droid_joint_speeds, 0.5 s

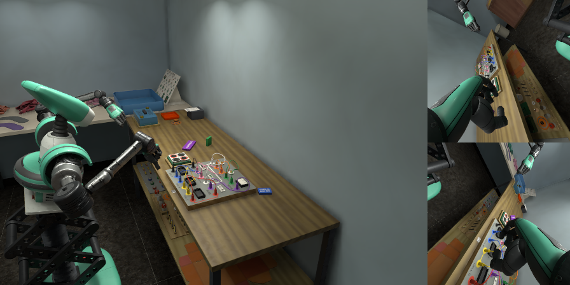R joints 75 98 -38 123 126 -67 -66, 437 -290 1006, 43 -4 -90, 8 100 -1, 13, tips 17 27 106, 17 67 108, 6 43 74, -10 40 66, -21 39 59. L joints 70 101 -34 123 128 -66 -66, 432 292 1004, 41 5 -91, -10 99 1, 13, tips 18 -27 107, 18 -67 107, 6 -44 74, -10 -40 66, -22 -39 60. Torso joints 149. Base. Camera 41 -1460 1667, 46 79 -41, 86 -51 0

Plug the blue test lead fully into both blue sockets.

done
